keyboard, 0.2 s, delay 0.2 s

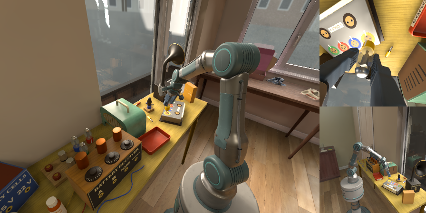R 92 540 836, -21 94 27, -79 0 -62, 35. Base. Camera 1645, 5 56 83, 100 -9 0

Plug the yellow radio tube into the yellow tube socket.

> x34
